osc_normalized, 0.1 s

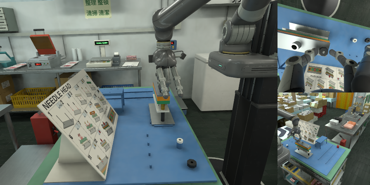R 438 148 192, 0 0 -100, -18 98 1, 35, tips 0 -30 176, 30 124 157, 0 28 178, -30 125 157. Base. Camera 541 902 458, 1 -94 -35, -100 0 -3

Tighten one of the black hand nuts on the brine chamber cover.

[0.004, -0.002, 0.005, -0.001, 0.001, 0.304, 0.54, 0.000, 0.000, 0.000, 0.000, 0.000, 0.000, 0.000, 0.000, 0.000, 0.000, 0.000, 0.000, 0.000, 0.000, 0.000]
